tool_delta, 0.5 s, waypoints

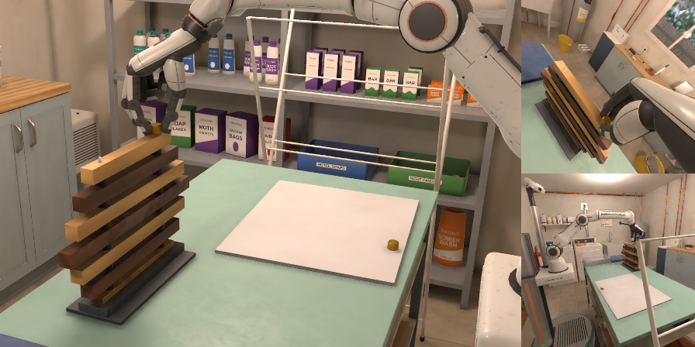R -200 353 1238, 0 100 -2, -100 0 -4, 15, tips 20 49 177, 34 84 178, 9 85 178, -14 57 88, -30 56 79. Base. Camera 664, 1 34 94, 100 -2 0

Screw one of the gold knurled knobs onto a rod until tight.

R500500498499499561485t502510497i499494498m499495498r499502492l500502494 B500500500
